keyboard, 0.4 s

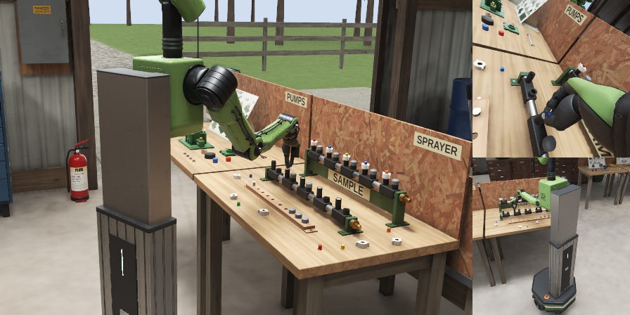R 229 624 2181, 0 100 0, 35 0 94, 4, tips 15 37 124, 24 54 126, 6 57 125, -10 41 60. Base. Camera 743, 0 27 96, 100 -2 0

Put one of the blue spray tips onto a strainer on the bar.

> a3 f7 w2 x4
